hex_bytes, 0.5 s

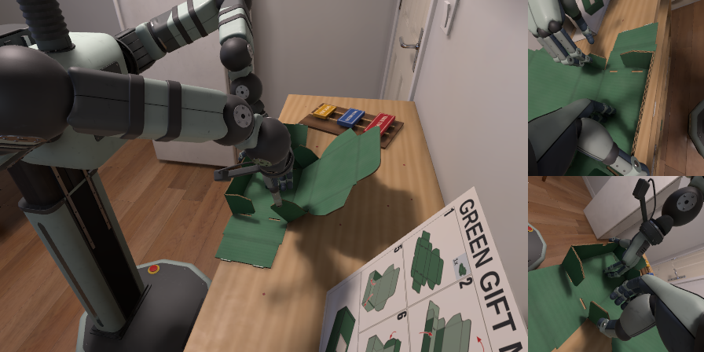R 14 436 519, 14 99 -3, 6 2 100, 34, tips 12 16 104, 17 63 106, 3 62 105, -10 63 102. L -38 485 666, -26 94 23, -67 -35 66, 81, tips 14 11 103, 18 -89 104, 3 -96 104, -11 -90 103. Base. Camera 1399, -2 60 80, 100 4 0

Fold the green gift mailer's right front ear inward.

7F980980380080080095680080080080080080080080080080080080076480B8017D46B1B2C0007F47E37FE80080080080D77F7E4800800800800800800
